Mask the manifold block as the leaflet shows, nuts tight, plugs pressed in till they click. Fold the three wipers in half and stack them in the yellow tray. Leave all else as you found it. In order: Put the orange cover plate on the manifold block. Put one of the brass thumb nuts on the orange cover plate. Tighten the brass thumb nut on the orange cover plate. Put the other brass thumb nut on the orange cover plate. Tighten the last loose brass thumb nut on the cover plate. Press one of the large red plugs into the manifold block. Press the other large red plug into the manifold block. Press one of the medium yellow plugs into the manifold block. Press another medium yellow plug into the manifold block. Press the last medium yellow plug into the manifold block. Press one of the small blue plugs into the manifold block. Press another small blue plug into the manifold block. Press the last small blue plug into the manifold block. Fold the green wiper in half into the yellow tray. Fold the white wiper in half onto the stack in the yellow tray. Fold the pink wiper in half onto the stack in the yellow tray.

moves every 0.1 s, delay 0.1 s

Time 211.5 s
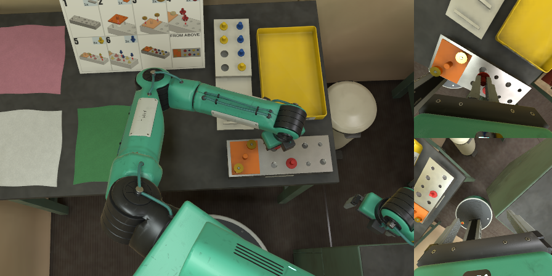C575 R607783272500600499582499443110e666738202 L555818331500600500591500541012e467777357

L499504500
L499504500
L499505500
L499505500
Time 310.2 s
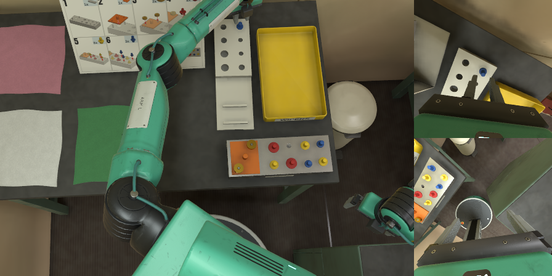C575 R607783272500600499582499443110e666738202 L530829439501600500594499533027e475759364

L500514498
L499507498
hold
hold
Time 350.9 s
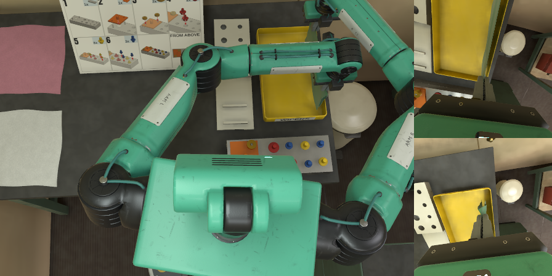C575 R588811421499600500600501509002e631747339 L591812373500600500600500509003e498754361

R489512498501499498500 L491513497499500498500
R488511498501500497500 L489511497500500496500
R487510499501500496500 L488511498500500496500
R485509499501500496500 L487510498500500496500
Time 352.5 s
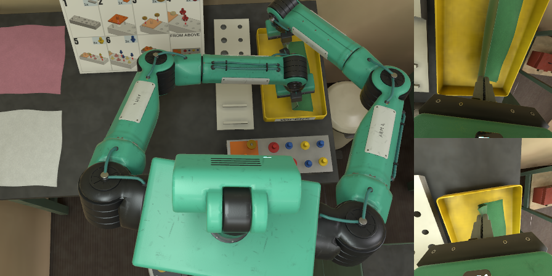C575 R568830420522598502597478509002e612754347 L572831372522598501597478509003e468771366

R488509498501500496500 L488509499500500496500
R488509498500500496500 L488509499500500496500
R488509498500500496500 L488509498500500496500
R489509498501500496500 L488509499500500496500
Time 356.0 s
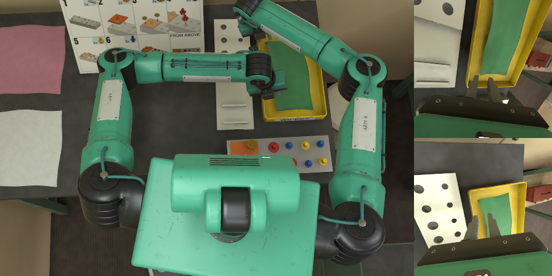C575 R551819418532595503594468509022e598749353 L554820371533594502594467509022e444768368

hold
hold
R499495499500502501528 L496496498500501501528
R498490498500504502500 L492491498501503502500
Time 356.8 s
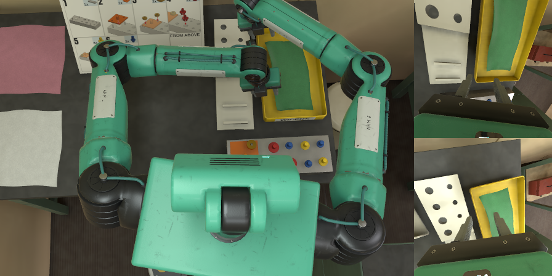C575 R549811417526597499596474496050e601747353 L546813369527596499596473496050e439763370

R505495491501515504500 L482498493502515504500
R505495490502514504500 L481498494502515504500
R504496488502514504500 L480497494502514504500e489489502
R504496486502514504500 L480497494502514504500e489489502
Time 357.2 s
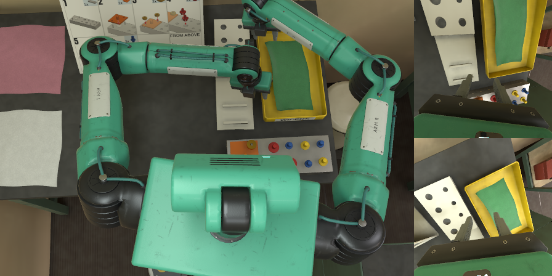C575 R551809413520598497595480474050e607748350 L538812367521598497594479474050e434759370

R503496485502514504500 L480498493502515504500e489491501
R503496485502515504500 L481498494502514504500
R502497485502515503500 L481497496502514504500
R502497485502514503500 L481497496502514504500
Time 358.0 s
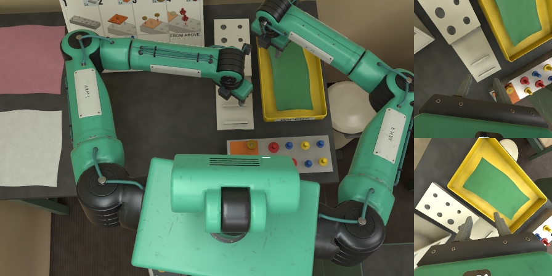C575 R553807400508600497576492435050e621753343 L521810364508600497575492434050e425751371

R500498481502515504500 L483496499502514504500
R500498482502514504500 L484496500502514504500
R500498484501512503500 L486496500502512503500
R499498486501510502500 L489497500501510503500
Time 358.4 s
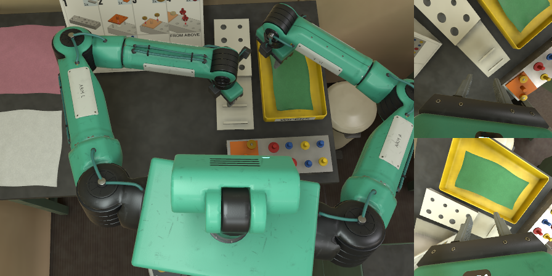C575 R553807392502600499560498420050e626757338 L514808364503600499560497420050e421748370

R499499489501507502500 L492497500501508502500
R499499493500505502500 L495498500501505501500
R500499496500503501500
L499499499
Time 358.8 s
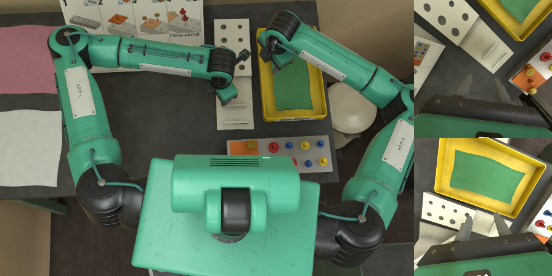C575 R552807389500600500553500415050e628758336 L512808365501600500554499416050e420747370

hold
hold
hold
B500501504
B500503513
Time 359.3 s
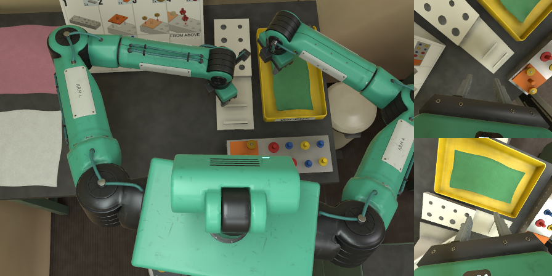C575 R552807390500600500554500416050e628758337 L511808365500600500554500416050e419746370

B500504522
B499506531
R498499499 B499508539
B499509547
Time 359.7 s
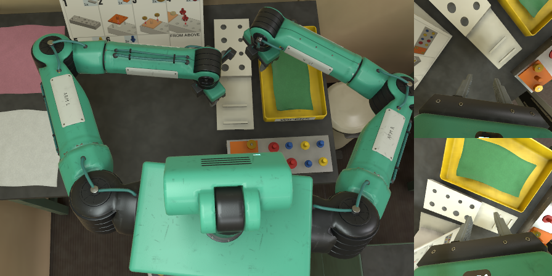C575 R537807393499600500561500421050e617758347 L498808364500600500562500421050e406746361

B499511555
B498512561
B498513567
B498514572
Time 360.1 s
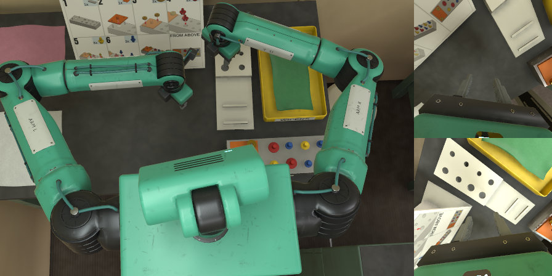C575 R505807395500600500575500433050e592758365 L472808360501600500575499434050e382746340

B498515576
B498516578
B498516580
B498516580
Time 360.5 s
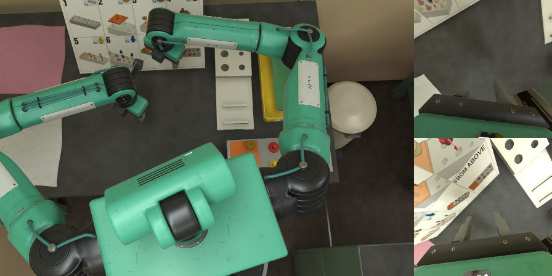C575 R464807390500600500588500453050e556758381 L441808348501600500588499453050e358746307

B498516580
B498515579
B497514576
B498514572
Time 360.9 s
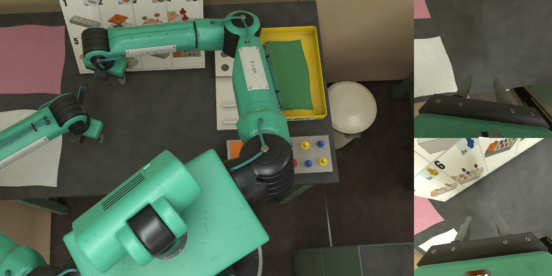C575 R425807374500600500597500476050e517758388 L413808328501600500597499476050e342746268

B498514567
B498513562
B499511555
B499509548
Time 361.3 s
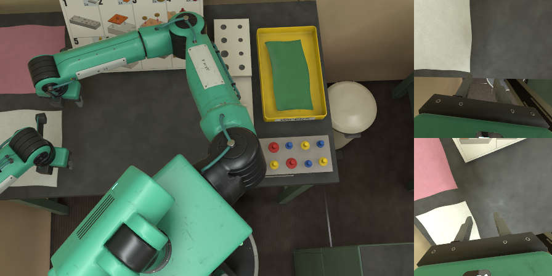C575 R397806355500600500600500495050e485758386 L394808307501600500600499495050e336746236

B499508540
B499506532
B500504524
B500503514
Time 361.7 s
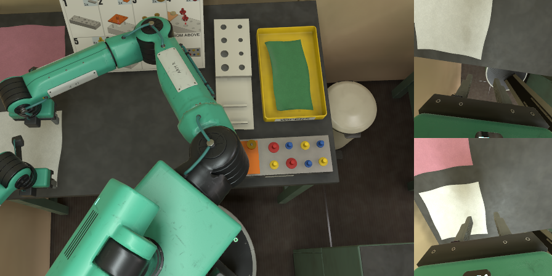C575 R385806343500600500600500505050e468758383 L386808295501600501600499505050e336747218

hold
hold
hold
R498501501 L498501501
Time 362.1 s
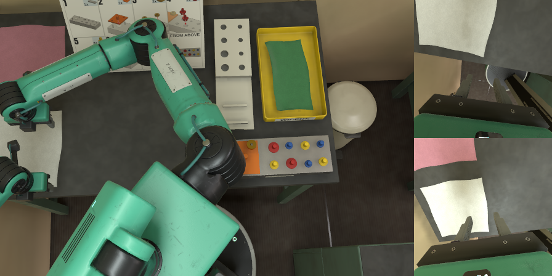C575 R384807342500600500600500506050e467758383 L386808295501600500600499506050e336747217

R494504503 L493504502
R489508506 L488508505
R484511509500501500500 L483511507500501500500
R480514511 L478513510
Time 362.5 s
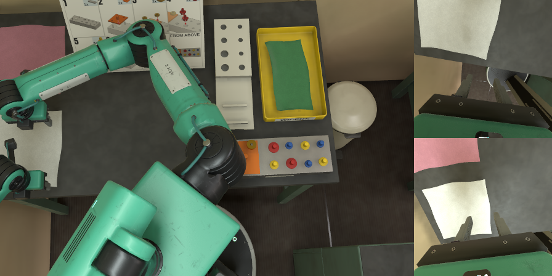C575 R379810345500600499600500505050e464759381 L380811297501600500600499505050e336748216

R478516513501501500500 L475515511500501501500
R477517514 L475516512
R476516514501501501500 L475516512500501500500
R476517513500501501500 L475517511500501500500
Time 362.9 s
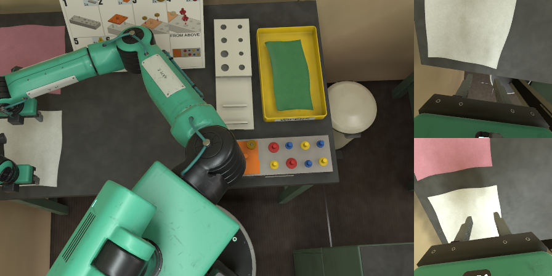C575 R368818351500600500600500503050e458760376 L369819302500600500600500504050e337750217

R478519513500501501500 L476519510
R480522512 L478522509501501501500e503506506
R482523510 L481523509
R486522508 L484522508
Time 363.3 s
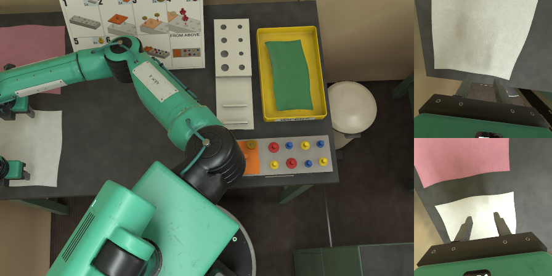C575 R359828357500600499600500502050e451762370 L358828307500600500600500503050e338753219

R489519507501500500500 L488519506
R492514505 L492513504
R496508502 L495508502
R499503501 L498503500500500500500
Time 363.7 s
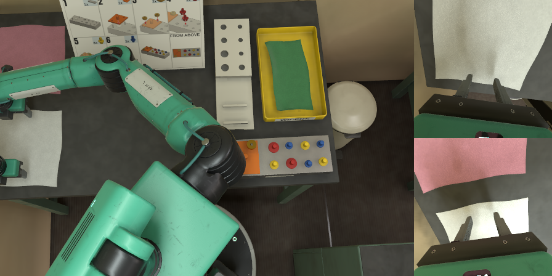C575 R355835359500600500600500502050e446764366 L354835309500600500600500503050e339756220

L501500500
hold
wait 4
R501499499 L500499499
hold
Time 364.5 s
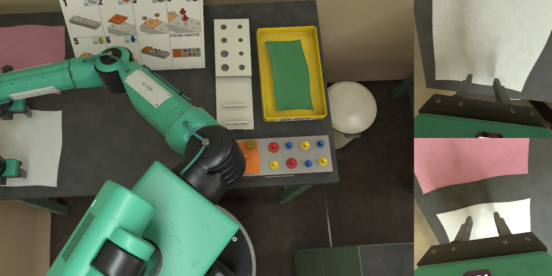C575 R354835359500600500600500502050e446764365 L354835309500600500600500503050e340756220

hold
hold
R501502499 L501502499
R500507499 L501507499
R500511499 L501511500
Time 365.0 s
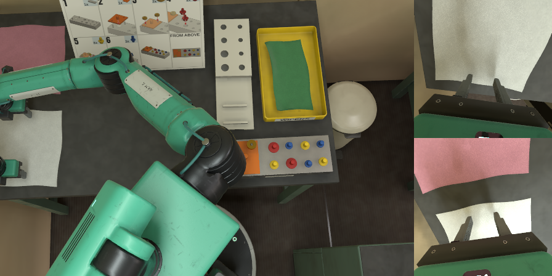C575 R354837359500600500600500502050e446765365 L353837308500600500600500503050e340757220

R501511500 L500511500
R501509500 L501508500
R502505500 L501505499
R502503499 L501503499
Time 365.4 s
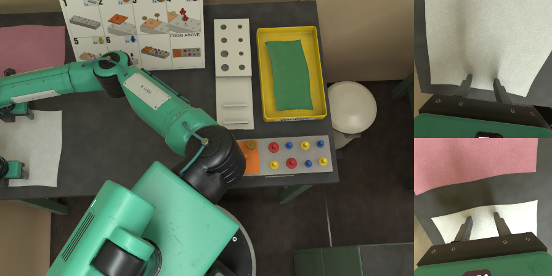C575 R354841359500600500600500502050e445766363 L353841309500600500600500503050e341759221

R501502499 L501502499
R501503499 L501501500
L501502500
L501503500
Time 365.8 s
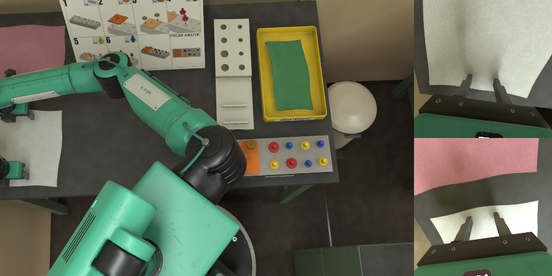C575 R354841359500600500600500502050e445766363 L353842308500600500600500503050e341760221

hold
L501502500
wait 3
R501503499499500501490 L501502500500500500490
R501503499499500501490 L501502500500500500490
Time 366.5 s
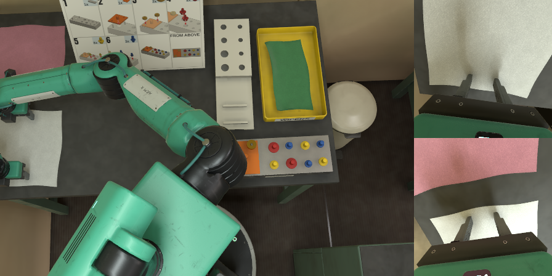C575 R354841359500600500600500502043e445766363 L353842308500600500600500503047e341760221

R501502499500500500490 L501502500500500500490
R500502499500500500490 L501501500500500500490
R500502499500500501490 L500502499501500500490
R501503500500500501490 L500502499501500500490
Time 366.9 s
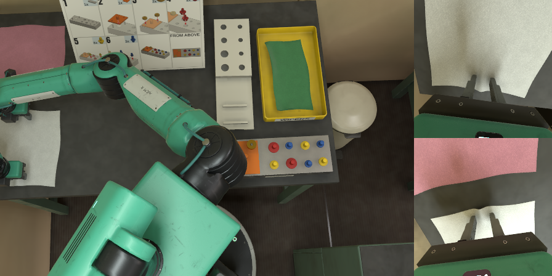C575 R354841359500600500600500502026e445766363 L353842309500600500600500503029e341760221

R501503500500500501490 L501502499500500500490
R501502500500500500490 L501502500500500500490
R500502499500500500492 L501502500500500500490
R500502499500500501493 L500502499500500500493
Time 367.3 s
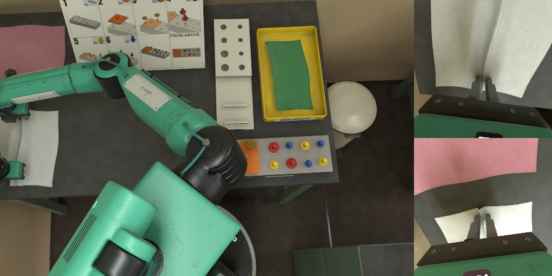C575 R354841359500600500600500503008e445766363 L353842309500600500600500503011e341760221

R501503499 L501502499500500500495
R501503500499500500495 L501502499
hold
R501502500
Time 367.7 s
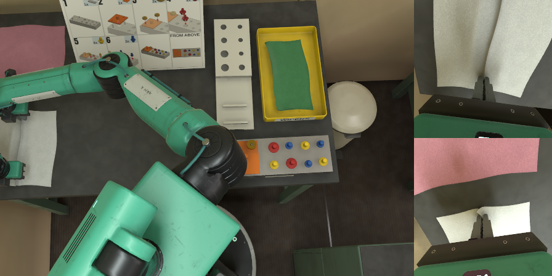C575 R354841359500600500600500503002e445766363 L353842309499600500600501503003e341760221

hold
hold
R501503500
hold
hold
hold
R501502500 L501503499
hold
R501503500 L501502499
hold
hold
hold
hold
R501502500
hold
L501503499
R501503500
L501502499
hold
hold
hold
R501502500
hold
hold
R501503500
hold
hold
L501503499
hold
R501502500
L501502499
R501503500
hold
hold
hold
hold
R501502500 L501503499
hold
R501503500 L501502499
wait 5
R501502500 L501503499
hold
R501503500 L501502499
hold
hold
hold
R501500500501500501500 L501499499
R501496500 L501495499
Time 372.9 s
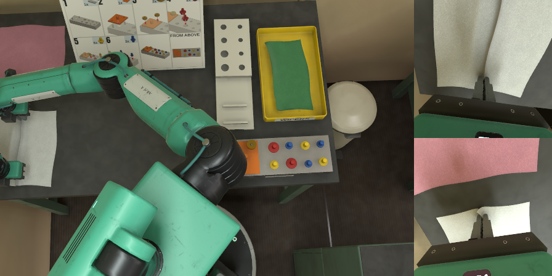C575 R354841359500600500600500503002e445766363 L353842309499600500600501503003e341760221

R501488499 L501488500
R501481499 L501481500
R502476499 L501476499
R502473499 L501473499
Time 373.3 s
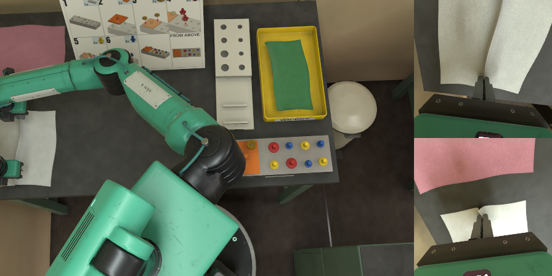C575 R354836359499600501600501503002e446763366 L353836309500600500600500503003e340757220

R501472500 L501472500
R501473500 L501473500
R501472500 L500473500
R501473499 L501473500e496485502
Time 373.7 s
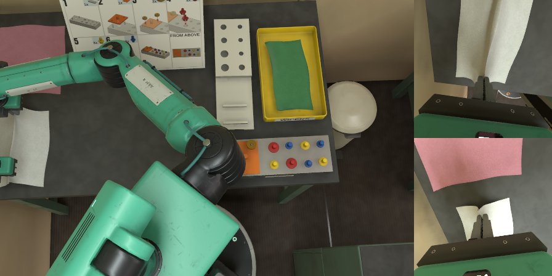C575 R354824359499600501600501503002e447758369 L353824309500600500600500503003e338752219

R501472499 L502473500499500499500
R502473499 L502473499
R504473500 L503473499
R507474499 L506473499
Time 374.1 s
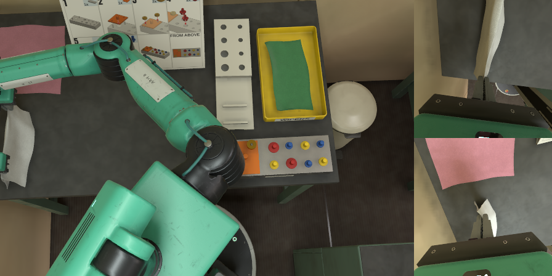C575 R354812359499600501600501503002e447753372 L354813309500600500600500503003e336745219

R510475498 L510475499
R513476498 L514477498500499500500
R516480497500498499500 L520480498500497500500
R517483496500495499500 L525483497500495500500
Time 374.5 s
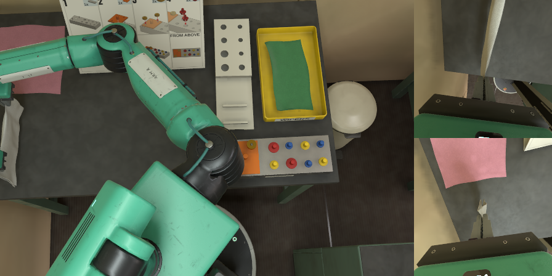C575 R359801358499600501600501503002e451749376 L358802308501600500600499504003e335742219

R519486497500494500500 L529486497500494500500
R521489497499494500500 L530489497500495500500e502496511
R522493496499495500500 L531492498500495500500
R523494496500496500500e514504508 L531494497500495500500
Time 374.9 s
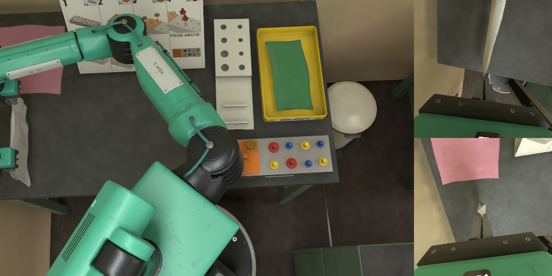C575 R367796357499600500599501512002e458748381 L371797307500600500599500512003e336740222

R523494496500495499500 L531494496499495500500
R523493495500495499500 L531493497499496500500
R523494495500495500500 L530493497500496500500
R523494495500495500500 L531494497500495500500
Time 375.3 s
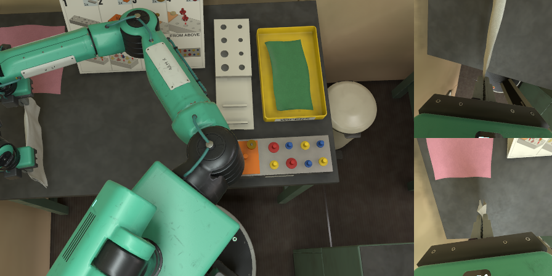C575 R377794355499600501598500519002e465748385 L384794306500600499598500519003e337741228

R523494495500496500500 L531494497500495500500
R522494495500496499500 L530493497500495500500
R522494495499495499500 L530493497500495499500
R522493495500495500500 L530494497500496499500
